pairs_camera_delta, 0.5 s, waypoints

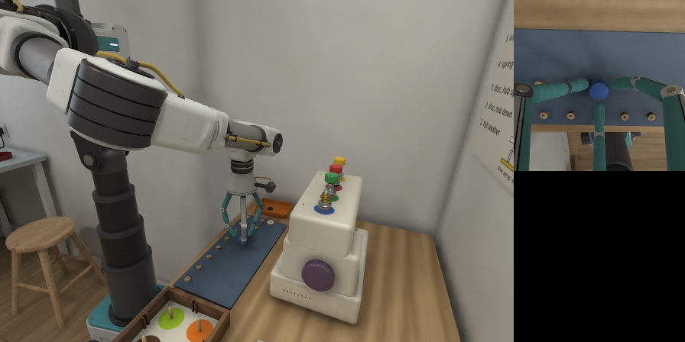R -40 187 783, -1 93 36, -81 20 -55, 35, tips 0 -24 199, 21 12 200, -21 12 200. Base. Camera 500, 1 -93 -36

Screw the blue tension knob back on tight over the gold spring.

position x=+0 y=+9 z=+4 rotation rx=+0.3 ry=+0.2 rz=-0.3 grip=-4 thumb thumb_x=+0 thumb_y=+2 thumb_z=+0 index index_x=-3 index_y=-1 index_z=+0 middle middle_x=+3 middle_y=-2 middle_z=+0 | base forward=+0 left=+0 turn_left=+0.0
